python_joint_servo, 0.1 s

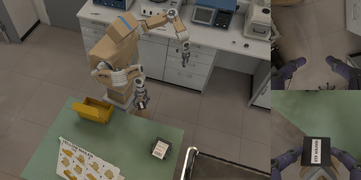R joints 133 22 -119 131 -70 14 -35, 340 -241 1033, 19 -18 -97, -70 -71 0, 52, tips 0 -34 146, 0 35 146. L joints 120 36 -124 95 -69 12 54, 466 330 1003, 17 5 -98, 2 100 6, 39, tips 0 28 146, 0 -27 146. Torso joints 523. Base. Camera 762 -1142 2506, -28 54 -79, 88 48 1
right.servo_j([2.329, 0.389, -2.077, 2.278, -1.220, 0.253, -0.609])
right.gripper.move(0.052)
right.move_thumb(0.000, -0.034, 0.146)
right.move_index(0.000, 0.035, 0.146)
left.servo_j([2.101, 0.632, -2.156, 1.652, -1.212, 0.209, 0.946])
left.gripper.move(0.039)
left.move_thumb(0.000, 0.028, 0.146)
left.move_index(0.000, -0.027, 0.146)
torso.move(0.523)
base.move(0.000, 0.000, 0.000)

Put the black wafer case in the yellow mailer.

right.servo_j([2.326, 0.387, -2.079, 2.271, -1.220, 0.253, -0.614])
right.gripper.move(0.037)
right.move_thumb(0.000, -0.017, 0.142)
right.move_index(0.000, 0.010, 0.140)
left.servo_j([2.098, 0.628, -2.157, 1.645, -1.211, 0.211, 0.942])
left.move_index(0.000, -0.028, 0.146)
base.move(-0.025, 0.008, -0.102)
